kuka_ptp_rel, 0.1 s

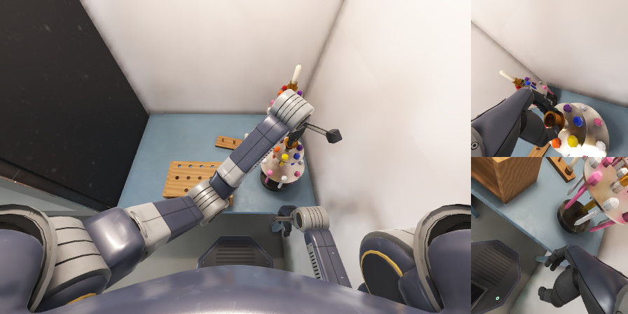R joints -4 -34 1 116 0 -69 4, 213 -191 63, -42 1 -91, 91 0 -42, 41, tips 15 19 124, 24 75 126, 7 74 125, -10 40 66, -22 39 60. L joints -43 46 -9 80 -3 -90 15, 452 -194 318, 0 0 -100, -81 58 0, 24, tips 16 -27 124, 24 -66 126, 6 -66 125, -9 -40 58, -21 -40 53. Torso joints 699. Base. Head 0 59. Camera 101 -1 785, 52 0 -86, 0 -100 0

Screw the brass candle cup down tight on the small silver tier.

R: GRIP(40.7)
L: PTP_REL {A1 2.50, A2 1.03, A3 0.49, A4 -2.04, A5 8.59, A6 0.02, A7 -12.31}
L: GRIP(9.5)
L: SET_ring({ring_x -0.5, ring_y -0.8, ring_z -0.9})
L: SET_little({little_x -0.2, little_y -0.9, little_z -1.0})
